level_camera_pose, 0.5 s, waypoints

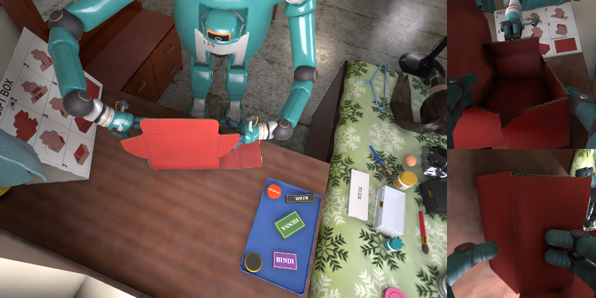R -191 716 456, 71 71 2, 71 -71 5, 48, tips 0 -33 130, 12 32 130, -12 32 130. L 19 723 488, -100 3 -8, -7 19 98, 103, tips 0 58 146, 12 -59 148, -12 -66 146. Base. Camera 796, 5 86 51, 100 -6 0
R452679364571571502571429505048t500500500i500500500m500500500 L505681372400503492493519598103t500500500i500500500m500500500 B500500500

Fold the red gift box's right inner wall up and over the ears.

R455683364550587502587450504048i500500501 L505683372400504492493515599107t500505500i500497499m500504501
